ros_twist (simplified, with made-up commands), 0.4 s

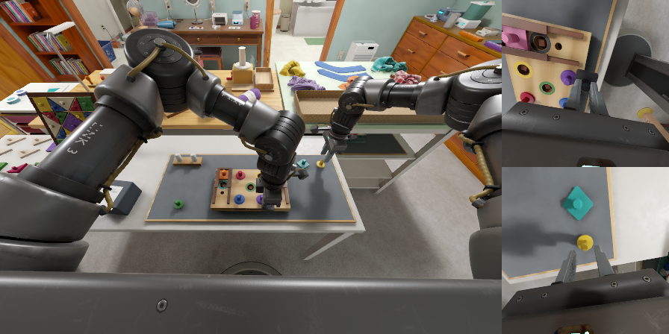R 598 -310 78, 0 0 -100, 100 1 0, 33. L 369 -54 113, -1 0 -100, -100 3 1, 16. Base. Head 1 53. Camera 124 1 623, 60 1 -80, 2 -100 0

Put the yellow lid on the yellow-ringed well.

right_twist: {linear: {x: 0.000, y: 0.000, z: 0.000}, angular: {x: 0.00, y: 0.00, z: 0.00}}
right_gripper: {position: 0.033}
left_twist: {linear: {x: -0.022, y: -0.094, z: -0.043}, angular: {x: 0.02, y: -0.01, z: 0.08}}
left_gripper: {position: 0.009}
cmd_vel: {linear: {x: 0.000, y: 0.000}, angular: {z: 0.000}}
head: {pan: 0.00, tilt: 0.00}
